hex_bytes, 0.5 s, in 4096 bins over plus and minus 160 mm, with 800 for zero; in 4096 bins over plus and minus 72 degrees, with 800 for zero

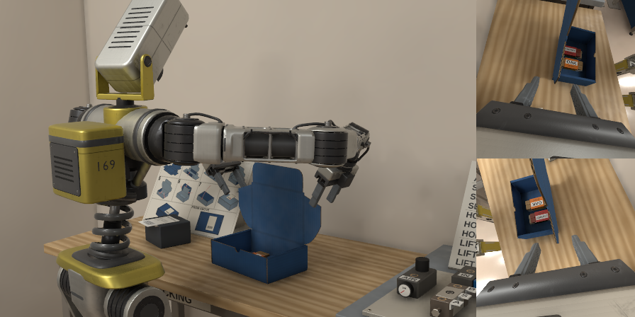R 219 404 1667, -34 86 37, 74 1 68, 62. L -19 428 1942, 43 74 -51, -77 0 -64, 62. Base. Camera 617, 0 17 99, 100 2 0

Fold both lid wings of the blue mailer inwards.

8037EF9297E67F9812A2680780B92A8278007D6A25800800800
